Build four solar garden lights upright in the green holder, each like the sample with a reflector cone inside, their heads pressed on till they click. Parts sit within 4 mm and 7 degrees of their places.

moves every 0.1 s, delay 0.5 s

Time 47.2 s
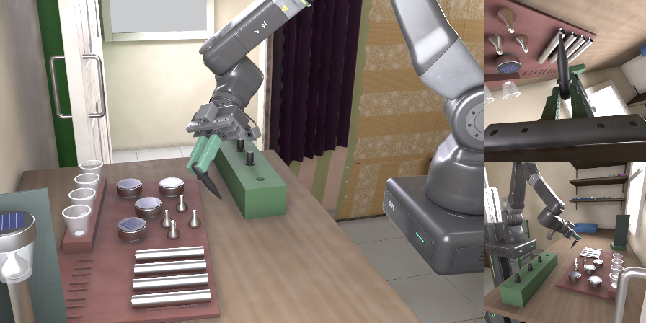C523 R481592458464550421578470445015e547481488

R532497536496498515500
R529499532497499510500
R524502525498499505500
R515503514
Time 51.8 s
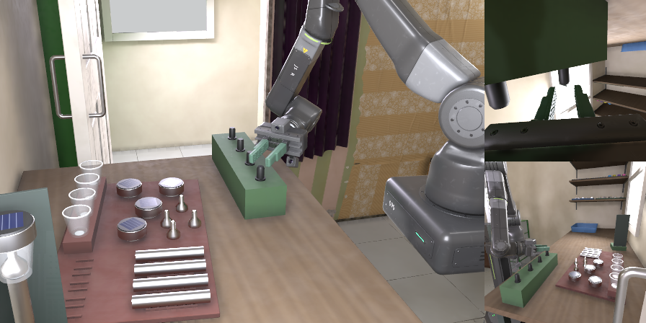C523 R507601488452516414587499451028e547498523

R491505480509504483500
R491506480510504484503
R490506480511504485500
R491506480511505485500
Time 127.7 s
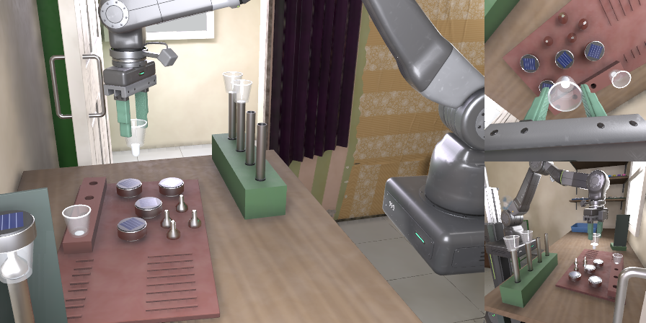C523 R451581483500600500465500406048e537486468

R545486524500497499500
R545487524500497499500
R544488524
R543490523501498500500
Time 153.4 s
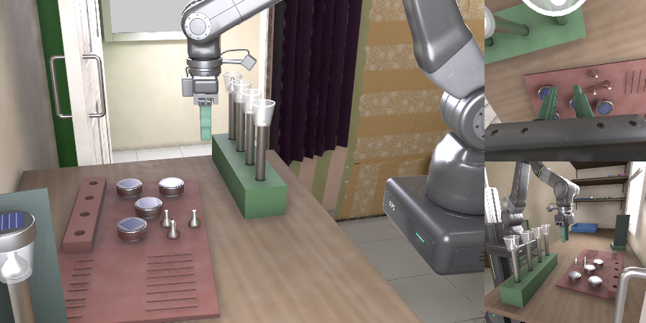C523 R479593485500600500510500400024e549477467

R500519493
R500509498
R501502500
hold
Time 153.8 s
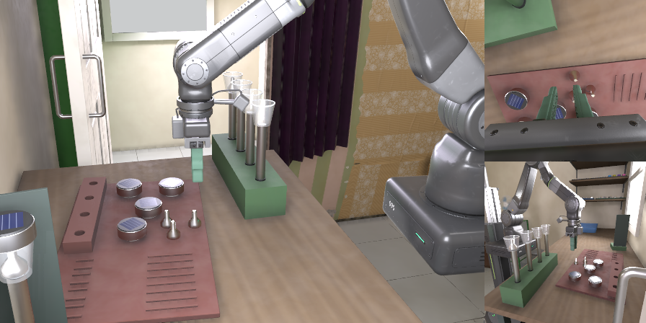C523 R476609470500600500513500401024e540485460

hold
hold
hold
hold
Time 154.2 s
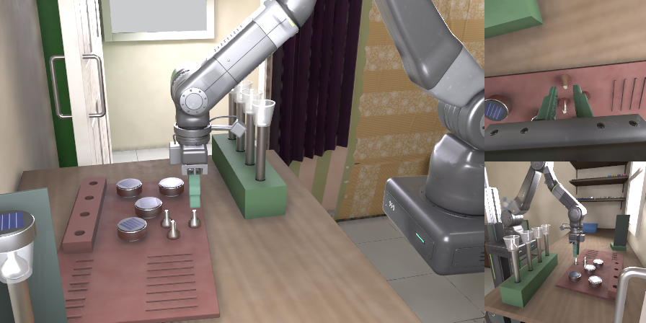C523 R476616467500600500513500401024e537488459

R500500501
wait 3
R501505500
R501511500
R500513500
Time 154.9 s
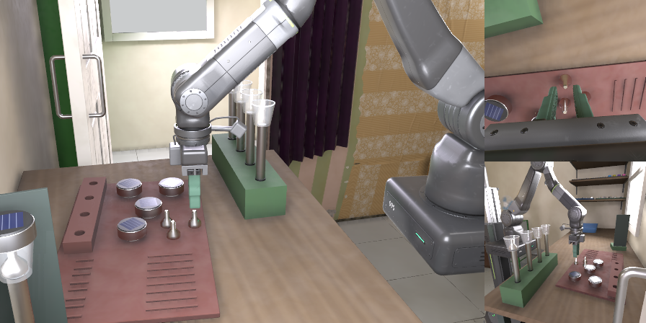C523 R476616467500600500513500401024e536488459

R500512500
R501507500
hold
hold
R501499500501500500476
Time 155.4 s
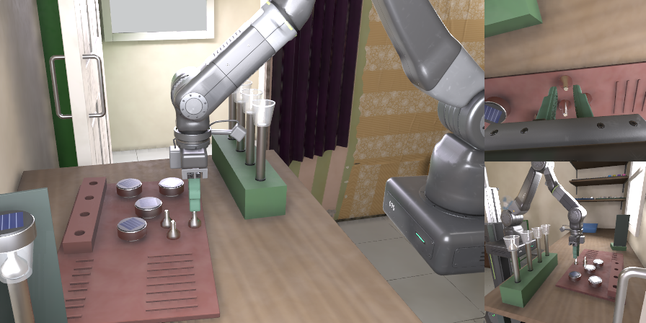C523 R476620467500600500513500401024e534490459

hold
hold
hold
hold
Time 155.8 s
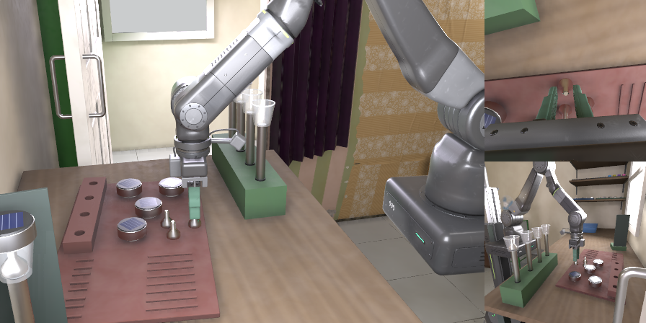C523 R476622467500600500513500401024e533491459

hold
R501497500
R500493500
R500483500
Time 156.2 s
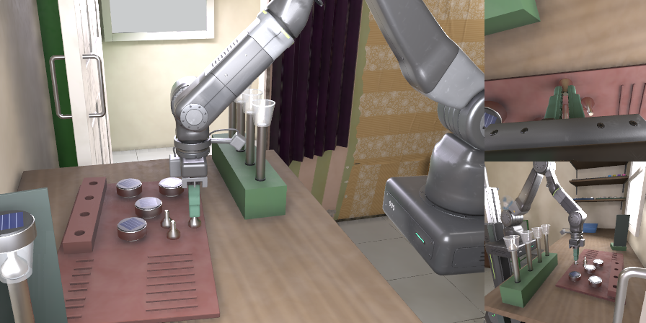C523 R476622467500600500513500401008e533491458

R500473503
R498463512
R495458521
R492458529
R492461533
R493463537
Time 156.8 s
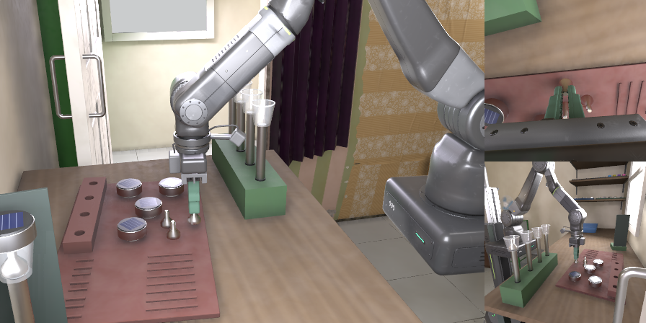C523 R476617468500600500513500401008e537487459

R495464538
R498464540
R502465540
R507467540
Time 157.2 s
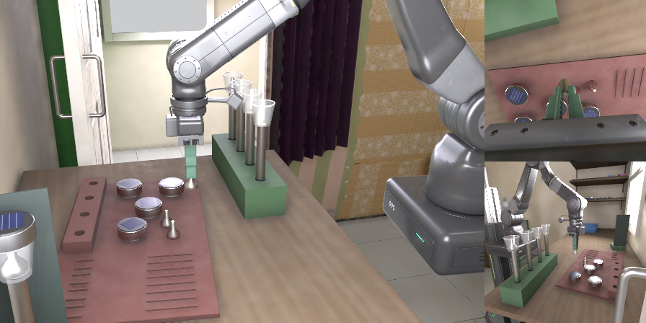C523 R473600477500600500513500401008e544481466

R511468540
R516469540
R521470538500500499500
R527472536
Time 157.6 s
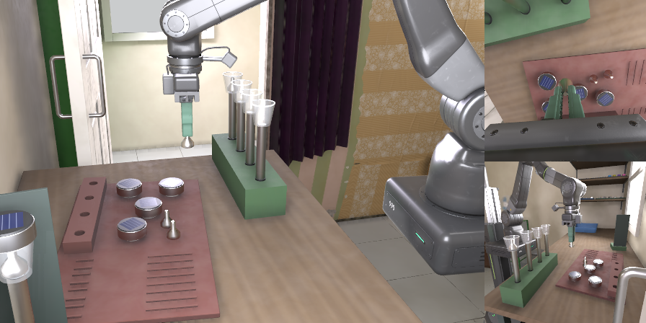C523 R471585494500600500513500401008e549478473

R531475534
R535479531
R536483528
R532491522
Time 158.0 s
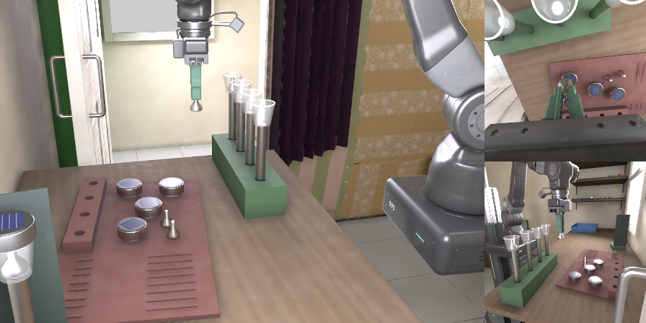C523 R477571512500600500513500401008e556474480

R524499516
R514504509
R506504503
hold
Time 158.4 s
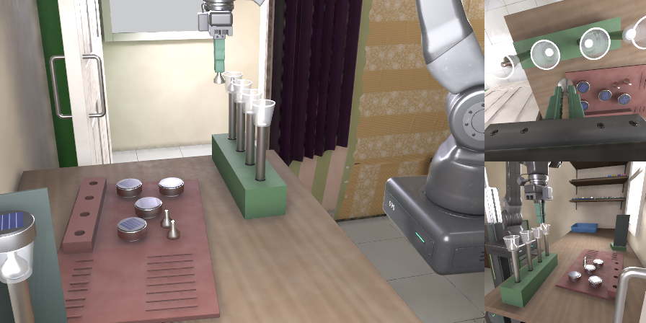C523 R490561526500600500513500401008e566469484

hold
hold
hold
hold
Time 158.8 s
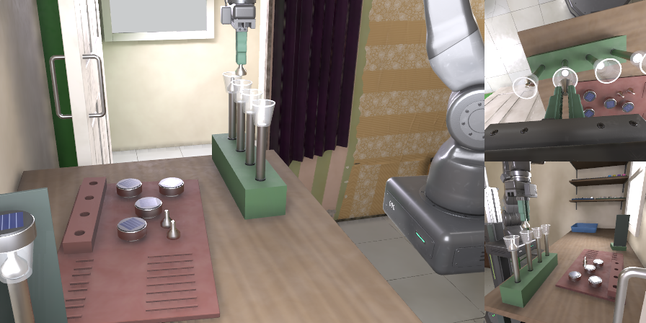C523 R499561533501600500513500401008e570468485

hold
R501500498
hold
R501499499
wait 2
R501504499501500501500
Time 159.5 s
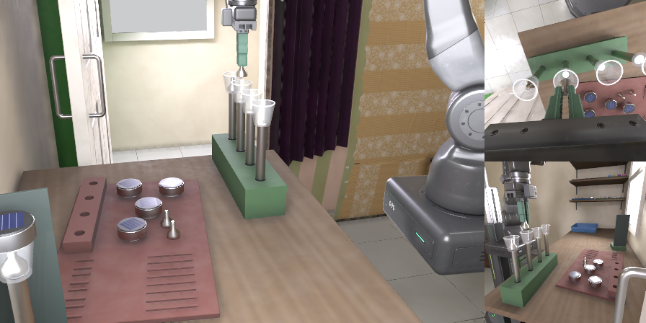C523 R499561532501600500513500401008e570468485

R501509499502500502500
R502514499502500502500
R502517499
R501519500
R500518500
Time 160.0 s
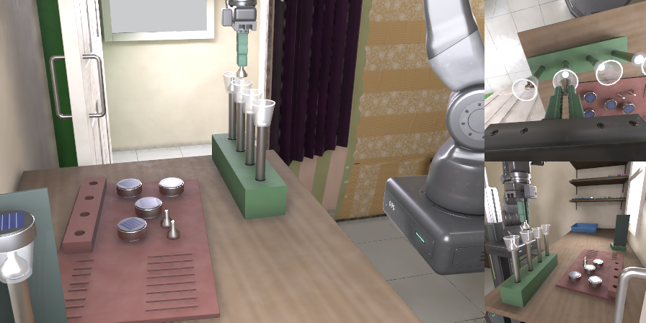C523 R499562532500600500513500401008e570468485

R501515499
R502512499
R501506499
hold
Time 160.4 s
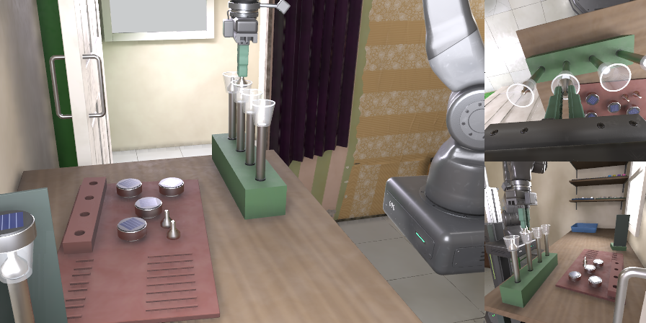C523 R499570532499600502513502401008e568469485

R501499499
hold
R501499500500500500510
R501499499500500500503
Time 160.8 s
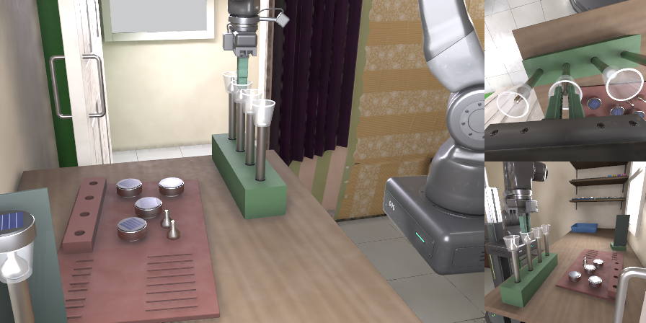C523 R499575532499600502513502401008e566470486

R501499499
hold
hold
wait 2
R501497499
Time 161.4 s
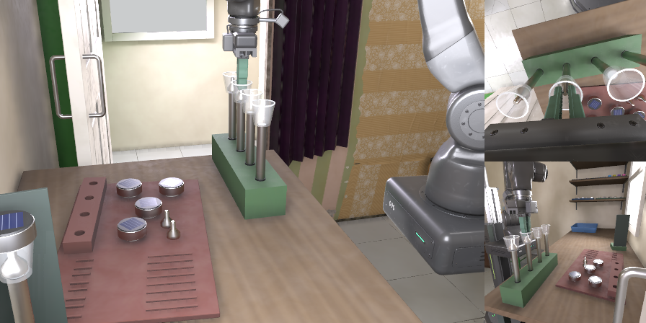C523 R499575532499600502513502401016e566470486

R501493499
R501486499
R500480498
R496482489
R490489479
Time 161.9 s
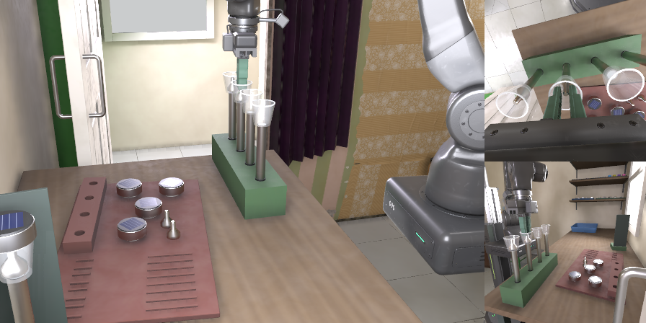C523 R499575532499600502513502401011e566470486

R484499468
R479509461500500500505
R477516457499500500500
R477520456499500500510
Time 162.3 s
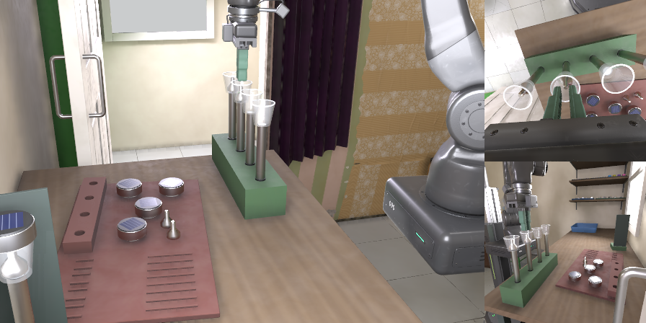C523 R498568531499600502513502401011e568468484

R478522457
R479523457499500500513
R479525459
R479527460
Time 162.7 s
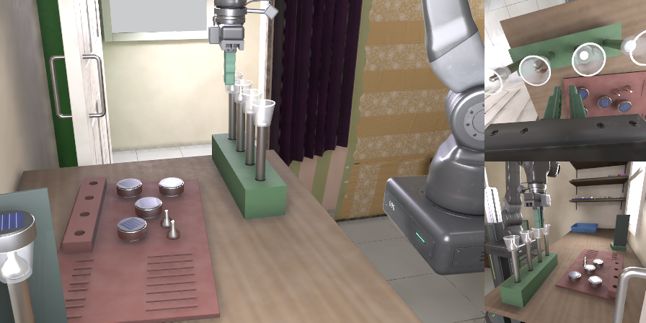C523 R489571515499600502513502401011e564470479

R479528460
R480529461
R481532463499501500500
R482534465
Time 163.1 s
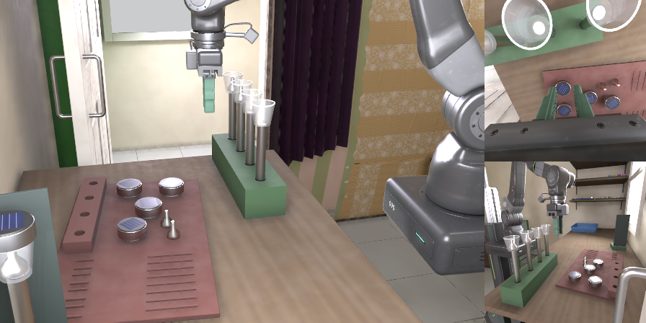C523 R479581497500600501513501401026e555474473

R483536468
R486537472
R490534480
R494529488
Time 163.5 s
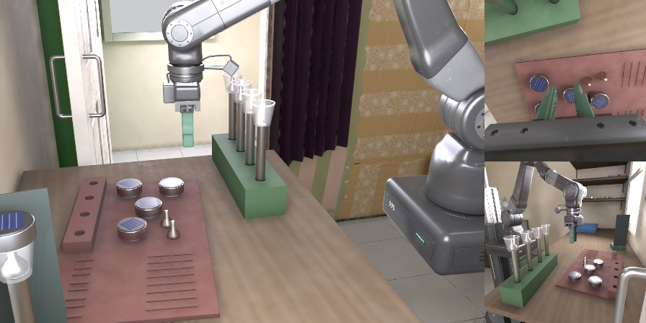C523 R470595480500600501512501401026e543481466

R498519494
R500509498
R501502500
R501500500
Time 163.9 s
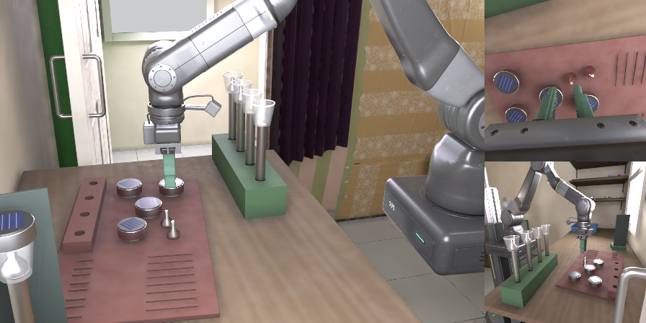C523 R463611469500600501512501401026e533491460

hold
hold
hold
hold
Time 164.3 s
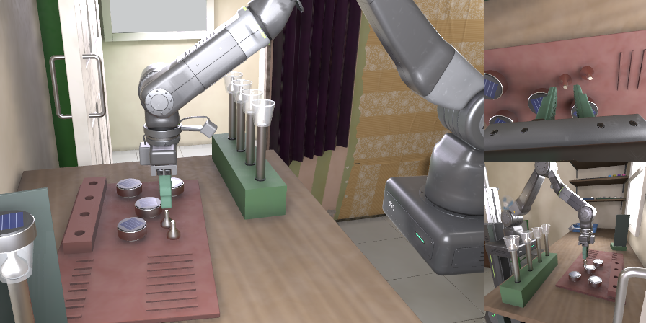C523 R462616467500600500512500401026e530494458

R501499501
hold
R501499501
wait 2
R501505500
R500511500
R500514500
R500512499
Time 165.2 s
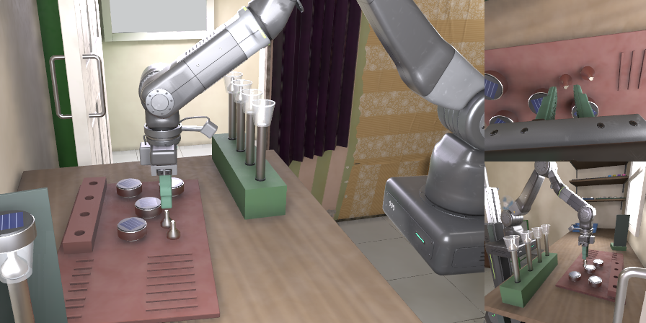C523 R462616467500600500512500401026e530494459

R501507499
R501502500
hold
R501499500500500500474
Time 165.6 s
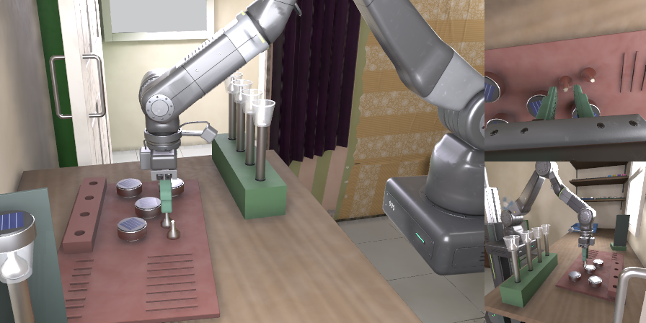C523 R462620467500600500512500401026e528497458

R501499500
hold
hold
hold
hold
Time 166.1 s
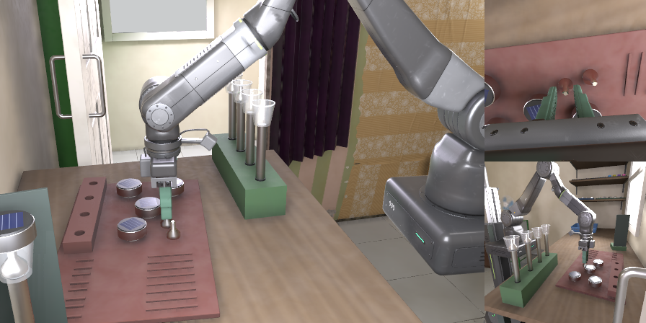C523 R462622467500600500512500401026e527498458

hold
hold
R501497500
R501492500
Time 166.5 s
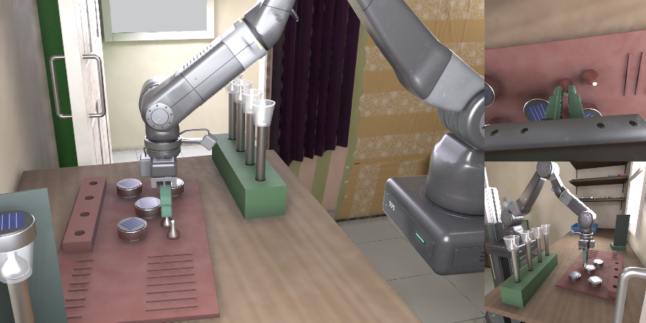C523 R462622467500600500512500401008e527498458

R502483501
R504475504
R510467511
R517461518500501500500
R522457522500502500500
R524456525500502499500
R525457526500502499500
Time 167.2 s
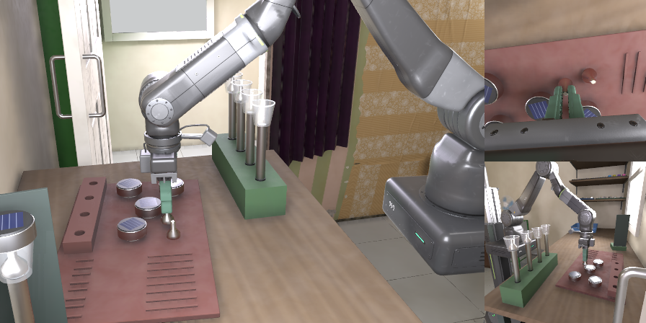C523 R462617467500600500512500401008e530494459

R525457527500502500500
R526458527500502500500
R527458528500502499500
R527459528500502499500
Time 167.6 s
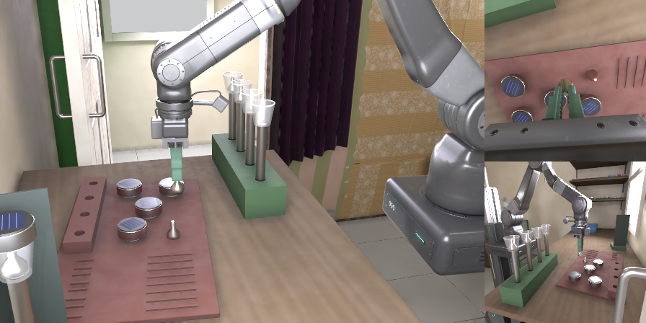C523 R470600475499600500510500400008e543482464

R528460529501503499500
R529461530
R529464530500502500500
R529470530500502500500
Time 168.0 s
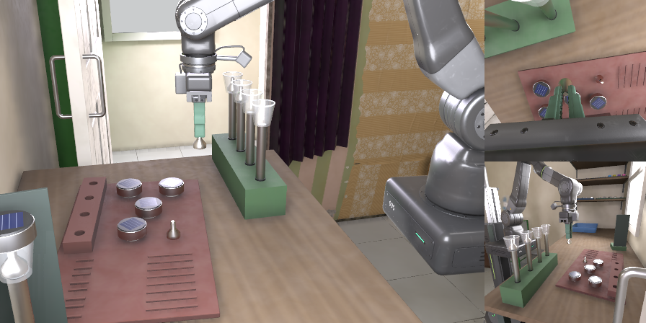C523 R481582487500600500507500400008e558472470

R528477529
R522492522500501499500
R514505515
R507510507
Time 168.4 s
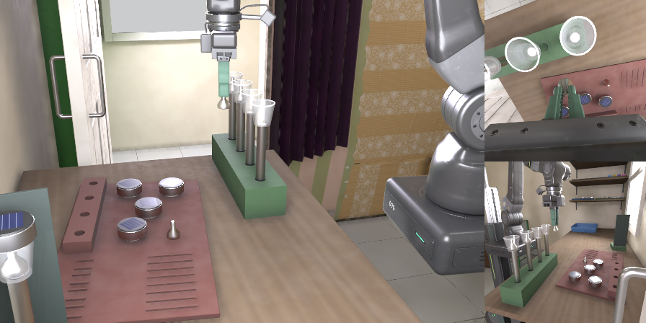C523 R493565500500600500504500400008e573465473

R503508502501500500500
hold
hold
hold
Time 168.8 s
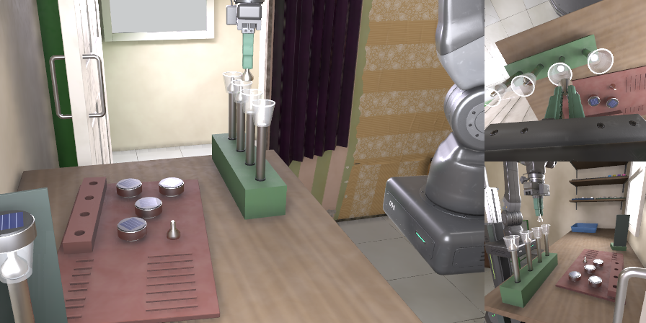C523 R503558511500600499502499400008e580463475

hold
hold
R500500499
hold
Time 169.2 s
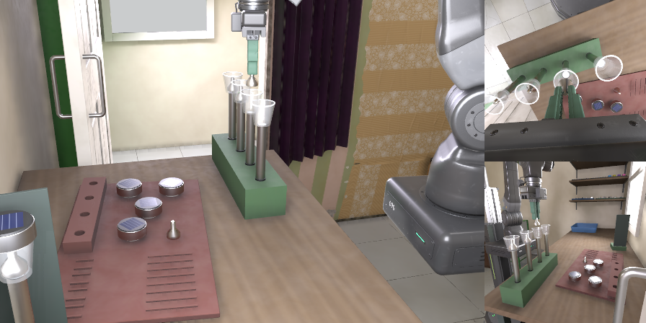C523 R504561512501600500502500400008e580464476

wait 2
R501504499501500501500
R501510499
R501515499
R501518499
R501519499
R501518500
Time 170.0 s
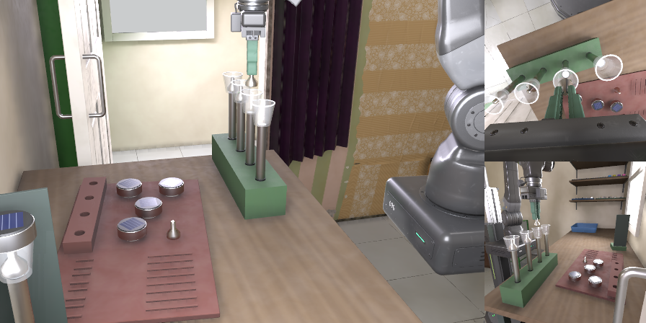C523 R504562512500600500502500400008e579464476

R501515500
R501512500
R501506499
hold
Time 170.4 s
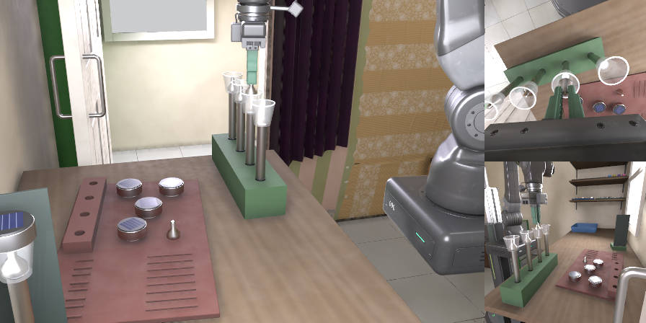C523 R504569512500600501502501400008e576465476

hold
hold
R501500500500500500510
R501500500500500500503
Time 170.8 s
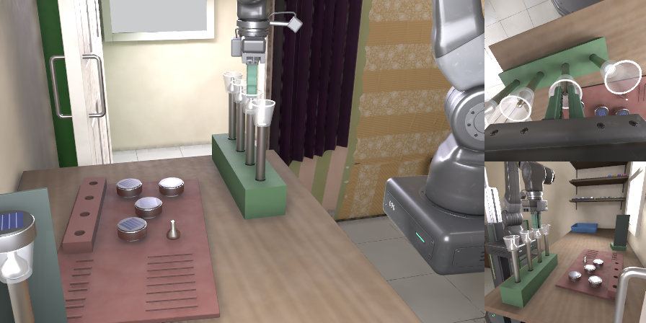C523 R504575512500600501502501400008e574466477

hold
hold
hold
hold
hold
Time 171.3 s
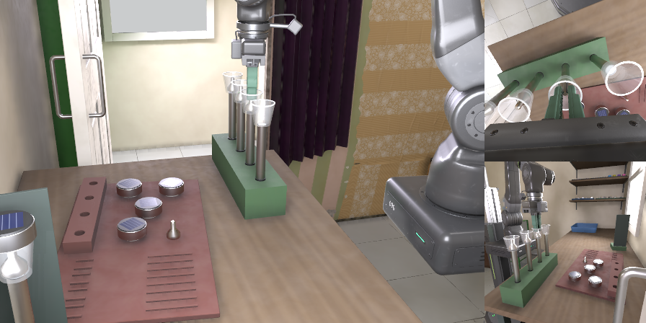C523 R504575512500600501502501400008e574466477

R500496499
R500492499
R501485499
R500480498
R494483489
R486491478500501500500
